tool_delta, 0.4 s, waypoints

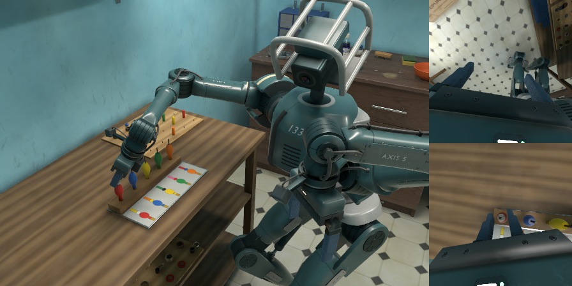R -309 709 934, -49 87 10, 22 0 98, 29. L 175 541 536, 0 100 0, -33 0 94, 110. Base. Camera 822, -1 53 85, 100 2 0

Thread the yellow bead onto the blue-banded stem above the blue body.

R501513457500500501500 L500500500 B500500500
